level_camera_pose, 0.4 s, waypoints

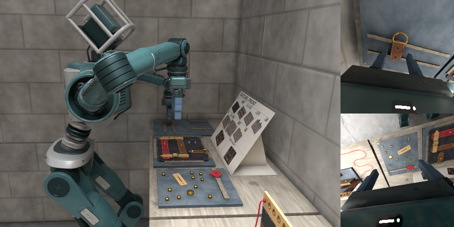R 24 255 946, 0 100 0, -7 0 100, 110. L -1 494 1685, 0 100 -1, 10 -1 -99, 52. Base. Camera 539, 0 27 96, 100 -2 0
R506564486500600500493500600110 L500624671500600499510499401052 B500500500

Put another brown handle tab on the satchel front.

L499629671500600499509499400052
